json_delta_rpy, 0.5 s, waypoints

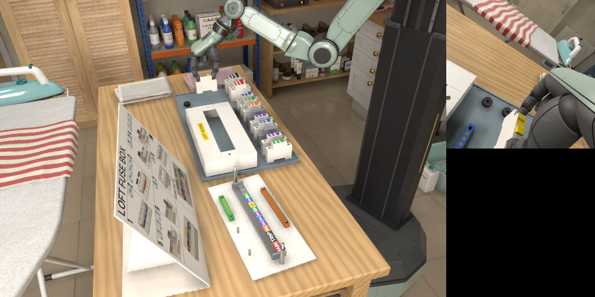R 485 -476 129, 1 2 -100, 87 -50 0, 22, tips 17 29 148, 21 85 150, 8 54 75, -13 52 68. Base. Camera 1196 627 735, -46 -66 -59, -80 60 -5

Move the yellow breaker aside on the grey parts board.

{"arm": {"position": {"x": -12.3, "y": -25.6, "z": -37.3}, "rotation": {"roll": -0.8, "pitch": -0.4, "yaw": 3.7}, "grip": 0.06, "thumb": {"thumb_x": 4.0, "thumb_y": 34.0, "thumb_z": -11.0}, "index": {"index_x": 4.6, "index_y": -34.1, "index_z": -11.2}, "middle": {"middle_x": 0.0, "middle_y": -0.8, "middle_z": 0.5}, "ring": {"ring_x": 0.0, "ring_y": 0.1, "ring_z": 0.0}}}
